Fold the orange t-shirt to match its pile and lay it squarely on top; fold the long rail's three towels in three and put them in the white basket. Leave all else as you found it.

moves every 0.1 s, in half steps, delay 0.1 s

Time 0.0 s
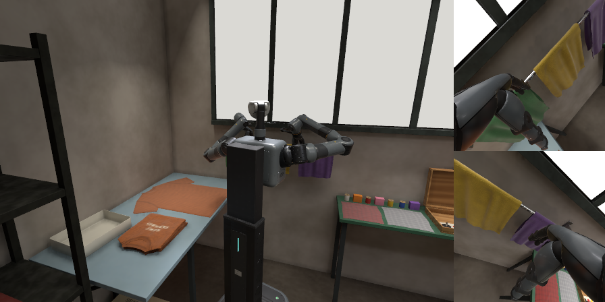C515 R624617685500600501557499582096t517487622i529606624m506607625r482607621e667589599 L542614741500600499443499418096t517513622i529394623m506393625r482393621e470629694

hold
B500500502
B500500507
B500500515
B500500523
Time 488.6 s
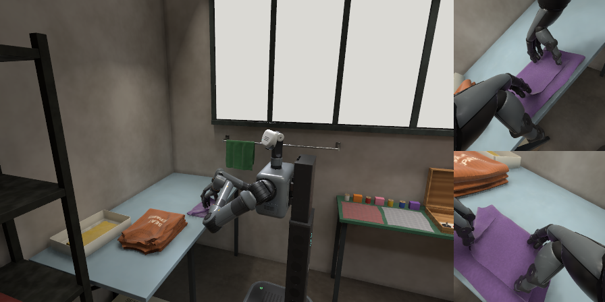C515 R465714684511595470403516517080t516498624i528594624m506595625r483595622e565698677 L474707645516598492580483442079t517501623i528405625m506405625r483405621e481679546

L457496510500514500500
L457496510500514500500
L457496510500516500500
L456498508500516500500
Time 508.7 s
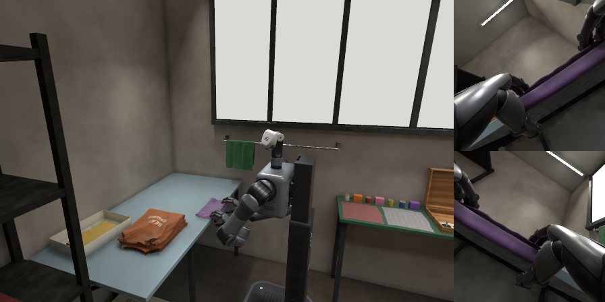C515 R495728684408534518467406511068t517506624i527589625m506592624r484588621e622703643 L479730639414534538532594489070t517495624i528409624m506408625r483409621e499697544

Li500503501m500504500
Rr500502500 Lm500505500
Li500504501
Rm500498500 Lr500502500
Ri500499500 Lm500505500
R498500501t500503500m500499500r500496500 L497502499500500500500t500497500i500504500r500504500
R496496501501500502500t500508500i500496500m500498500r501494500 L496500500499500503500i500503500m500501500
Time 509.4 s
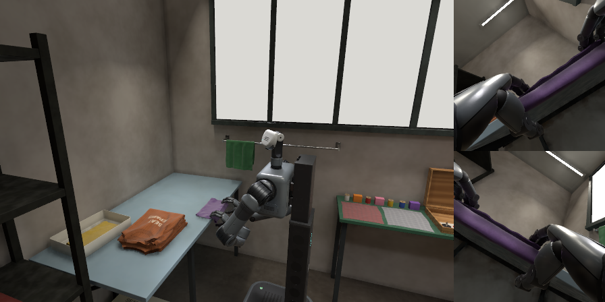C515 R495728684408534518467406511071t517503623i528590625m506591624r484590621e622703643 L479730639414534538532594489070t517496624i528410625m506409625r483409621e499697544

R496494501502500506500t500504500i500497500r500498500 L494498502499498503500r500505500
R496494501t500504500i499494500m500495500r500496500 L494496502501498502500t500497500i500503500m500499500
R494494502500500504500t500505500i499494500m500495500r500495500 L494494502501500504500t500497500i499509500r500505500
R494492502500500506500m500495500 L496492500501500504500t500497500i500504500r500505500
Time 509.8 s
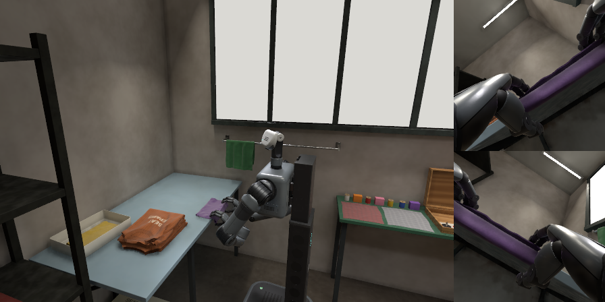C515 R494727684407532518470405510062t517509623i527587625m506589624r484586621e622703643 L479729639413532538530595489066t517493624i527412625m506410625r484413621e499697545

R496494501t500505500i499495500m500495500r500495500 L496492500t500492500i499507500r500505500
R500494500t500504500i500495500m500495500r500495500 L498492501t500497500i500504500r500505500
R502492499499500498500t500504500i500495500m500495500r500495500 L500494500t500493500i500505500r500505500
R502492499i500495500m500495500r500495500 L502494499499500498500t500497500i500505500r500505500
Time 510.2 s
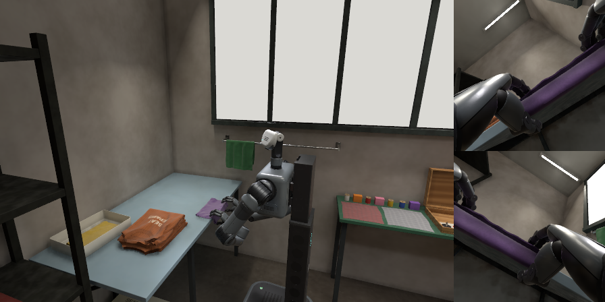C515 R494726684406529518472404510050t517514623i527580625m506582625r484580621e621704643 L478728639412530538528595490057t517487624i527418625m506409625r484418621e498697544

R500494500499500498500t500503500i500495500m500495500r500495500 L502494499t500492500i500505500r500505500
R500494500499500498500t500503500i500495500m500495500r500495500 L500494500499500498500t500497500i500505500r500505500
R500492500499500498500t500503500i500495500m500495500r500495500 L500492500499500496500t500493500i499506500r500505500
R502494499501500497500t500503500i500495500m500495500r500496500 L502492499t500497500i499506500r500506500
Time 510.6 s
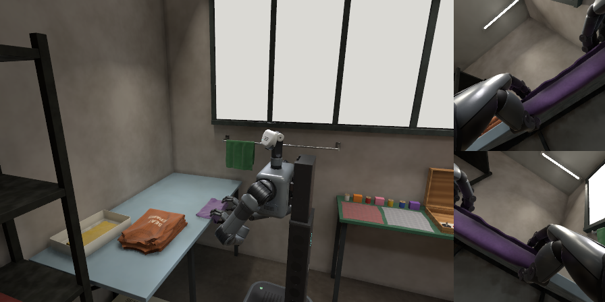C515 R494724684407531518471405511041t517518623i526574625m506576625r485573621e622703643 L478726639413531538529595489049t517481624i526423625m506409625r485424621e498696544

R502494499500500496500t500508500i500495500m500495500r500495500 L502494499499500498500t500492500i499507500r501506500
R502494499499500496500t500509500i500495500m500495500r500495500 L502494499499500498500t500496500i499507500r501506500
R503494501t500510500i500495500m500495500r500495500 L502494499499500498500t500495500i499507500r501506500
R503494501499500498500t500503500i500495500m500495500r500495500 L502494499499500496500t499496500i499508500r501506499
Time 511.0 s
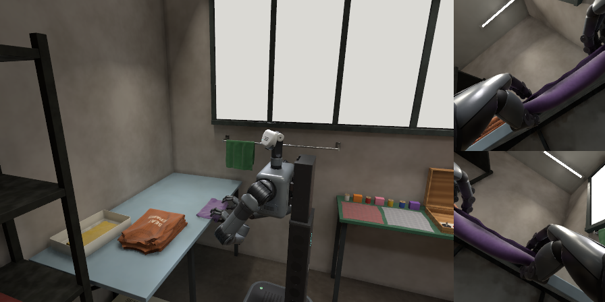C515 R494723684407533518468406511028t517524623i525568625m506570625r486568621e623703642 L478725639413533537531594489039t517475624i526430625m506409625r485430621e497696543

R502494499499500496500t500506500i500495500m500491500r500495500 L502494499499500496500t499491499i499508499r501506499
R502494499499500496500t500502500i500495500m500495500r500495500 L502496499499500496500t500496500i499508499r501506500
R502494499499500496500t500503500i499495500m500494500r500495500 L502496499t500496500i499509499
R502494499t500503500i499495500m500494499r500495500 L501496497499500498500t500497500r500505500
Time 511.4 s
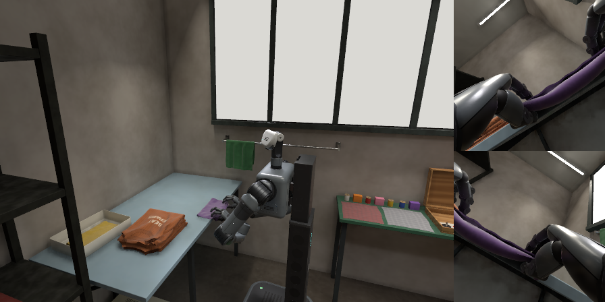C515 R495722684408535517466407512016t517531623i525563625m506563625r486562621e624702642 L479724639414536537534593488029t517469624i525437625m506409625r486437621e497696542

R502496499499500498500i499494499r500494500 L501496497499500498500t500496500i499509499r501506499
Rt499504500i499494499m500494499r501494500 Lt500495500i500504499r501507499
Rt499504500i499494500m500494500r501494500 Lt500495500
Rt500505500r501494499 Lt500495500r501506500
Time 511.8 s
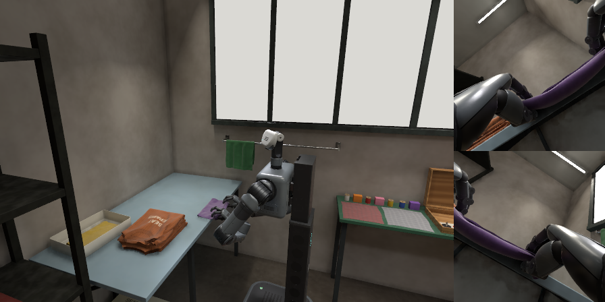C515 R495721684409537517465407513009t517532624i524558625m506559625r487556621e625702642 L479723639415537537535593487024t517466624i525441626m506409625r486442621e496695541

Rt500506500i499493500m500493499r501493499 Lt500494500r501506500
Rt500502499i499491498m500492498 Lt500494499r500505499
Rt500507498i499493498m500496498 L498504501t500493499r500502499
Rt501516496i499490497m500493497 Lt500492499
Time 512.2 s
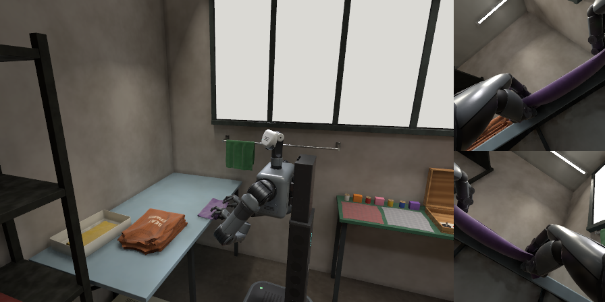C515 R495720684408537517465407512007t517531625i524555626m506556626r487551622e625702642 L479722639415537537535593487020t517462625i525440626m506409625r487444623e496695541

Rt502525492i499487495m500492496r500496498 Lt500494498i499506498m500501500r499489498
Rt503528490i499484493m500490495r500495498 Lt501487495i499512496m500504500r499490499
Lt502480491i499517494m500507499r499493499
Rr500496498 Lt503478490i498518494m500507499
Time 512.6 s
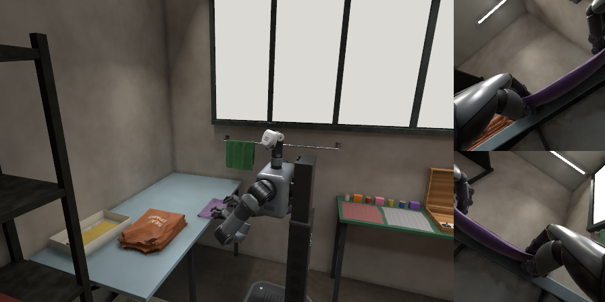C515 R495720684408536517465407512005t517534624i524554626m506556626r487550621e625702642 L479723639415537537535593487017t517459624i525439626m506410625r486436621e497695541

Lt503479491r500501499
Lr500502499
Lr500503499
Li498519493m500501500r500502500
hold
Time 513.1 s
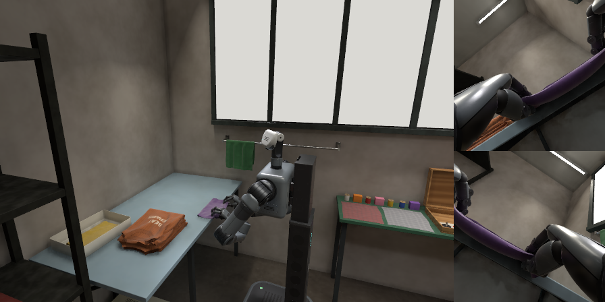C515 R495720684408536517465407512004t517534624i524554626m506556626r487549621e625702641 L479723639415537537535593488011t516456623i525439626m506418624r486437620e496695541

Lt503480491i498520493r500501500
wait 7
R499502503499500496500 L497496499499498498500
R499496503 L497490499499498496500
R499490503499500496500r500498499 L498482501499500496500
R499484503499500496500 L498476501
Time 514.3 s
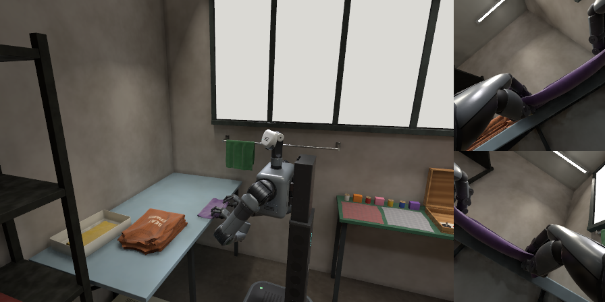C515 R495719684409538517464408513004t517534624i524554626m506556626r487548620e626701641 L479721639415539537537592487010t516456623i525440626m506418624r486437620e496695540

R498478501498500494500 L497472499499500496500e485488495
R496472501497502493500 L496468500497500493500
R494470502497502493500i499484494 L494466500497500493500
R492470501498500494500 L491468499498500494500
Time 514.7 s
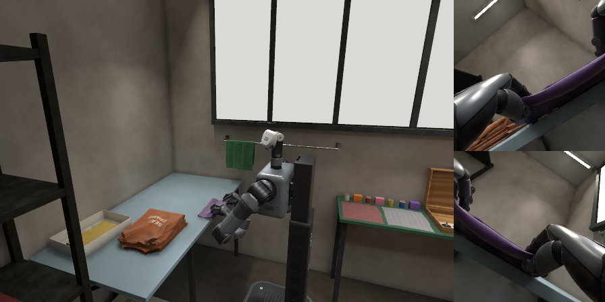C515 R494714684411543517460410515004t517534624i524554626m506556626r487547620e627701640 L478715639417543536540590486010t516456623i525440626m506418624r486437620e493693539

R490470502498500494500 L489470500498500494500
R490468502498500494500 L489470500498500494500
R490468502498500494500 L489470500498500494500
R490470502499500496500 L489472500
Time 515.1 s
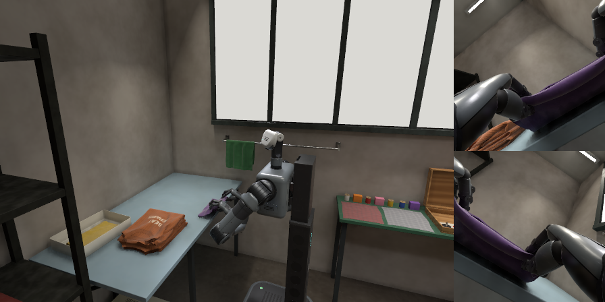C515 R492708684413546516456412516004t517534624i524554626m506555626r487547620e626701640 L477709639419547536544588485010t516456623i525440626m506418624r486437620e491691537

R490472502500500496500 L489472500499498496500e487488499
R493474503500500496500 L492474501
R494480502 L494480500499500498500
R494484502499500498500 L496486500499500498500
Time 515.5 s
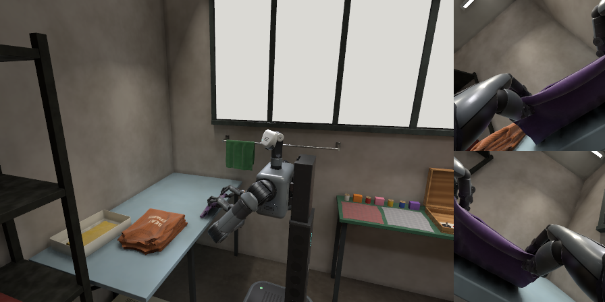C515 R490702684414550515453413517004t517534624i524554626m506555626r487547620e625702641 L474703639420549535547587484010t516456623i525440626m506418624r486437620e489689537

L497492499
R500498500
L499500498
hold
hold
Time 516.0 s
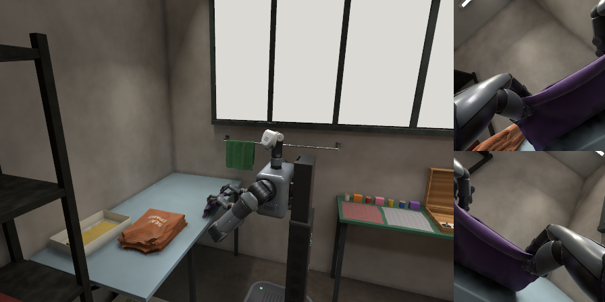C515 R490700685415550515452414517004t517534624i524554626m506555626r487547620e624702641 L474701639421550534548586483010t516456623i525440626m506418624r486437620e488688537

hold
R495492498499500498500 L495492498499500498500
R490484495 L489484494499502496500
R484476491499500496500 L484476491499502496500
R479468489500500494500 L479470489498500494500
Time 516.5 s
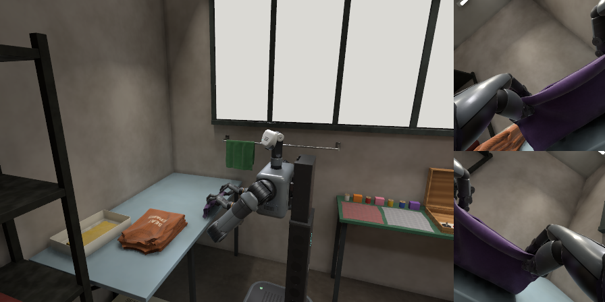C515 R489699684415551515451414518004t517534624i524554626m506555626r487547620e623703641 L473699639422552535549586483010t516456623i525440626m506418624r486437620e488687535

R476462488499502492500 L476464488497500493500
R475460486497502493500 L475460486497502493500e483476479
R474458482497500493500 L473458485498502494500e483474477
R473458480497500493500e462512512 L473460485497500493500e485476478
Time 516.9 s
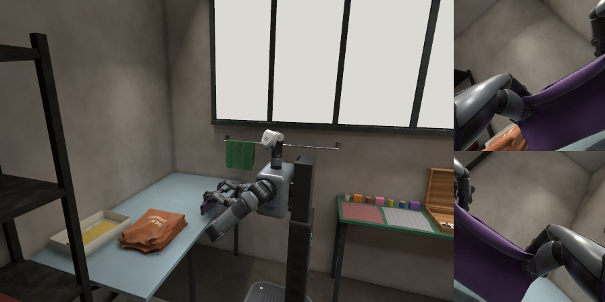C515 R484691681418556515447417519004t517534624i524554626m506555626r487547620e616706639 L468692636425556534553583481010t516456623i525440626m506418624r486437620e485683531

R474458482497500493500e464510522 L475460484497500493500t504480492e487476477
R474458482499500492500e462510530 L475458484499502492500e488474475
R475458480499500492500e460510535 L474460482497502493500m500501500
R477458479497502493500e457508540 L473460480497500493500t504479491r500501500
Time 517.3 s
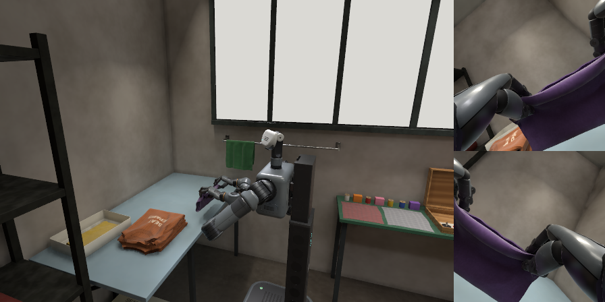C515 R478682677422561514442421521004t517534624i524553626m506555626r487547620e607709643 L462683633429561534558579479010t515455623i525440626m506418624r486437620e482678526

R478460476496502491500e454504543 L475460480496502491500i498520493
R478460476496502491500e450502543 L475460480496502491500
R478460476496502491500e441500531 L474460478496502491500
R477460474496502491500e434500519 L474460476496504491500m500501500
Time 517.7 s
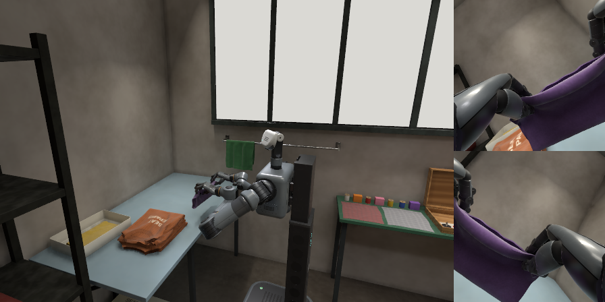C515 R473673672426566513438426524004t516534624i524553626m506555626r487547620e597710652 L456675628433567533563574476010t515455623i525440627m506419624r486438620e480672520

R479460472496502491500e433496528 L475460473496504491500i498521493r500501500
R481462473496504491500e435490538 L477462474496502491500
R484466474496504491500e435488527 L479466478497502493500t504478491
R485470478496502491500e440488512 L481470479497502493500m500501500r500501500
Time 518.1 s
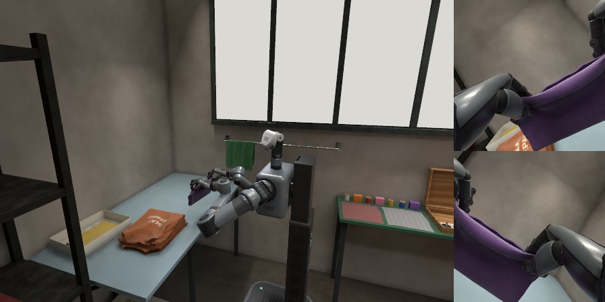C515 R468665666431572513433431528004t516534624i524553626m506555626r487547620e583709658 L450666623440573533567569472009t515456623i525440627m506419624r486438620e479664513

R488476479499500492500e451488512 L484476480497502493500t505477491
R492482484500502494500e465488515 L490482485498502494500t505477491i498521492r500501500
R497490493e481494512 L495490491t505476491i498522492m500501500r500501500
L499496498
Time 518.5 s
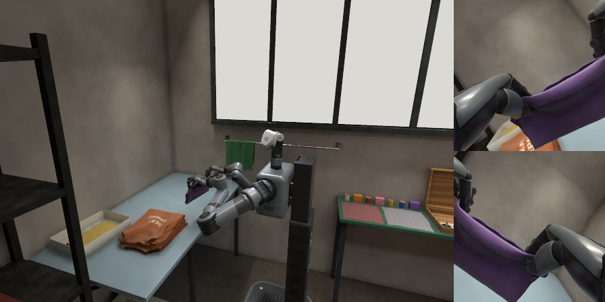C515 R466660662436576513430435530004t516534624i524553626m506555625r487547620e572706661 L447661619444576532570564470009t515455624i525440627m506420624r486439620e479659508

Lr500501500
Li498524492m500501500r500502500
hold
hold
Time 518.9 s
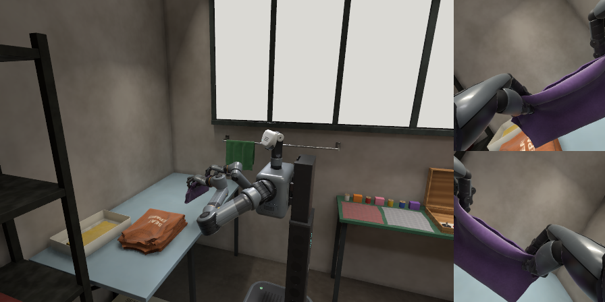C515 R466659662436576513430436530004t516534624i524553626m506555625r487547620e571706662 L447661619444577532570564470008t515455624i525439627m506421624r486440620e479658507

Lm500501500
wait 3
B500500503
B500500509
B500500517
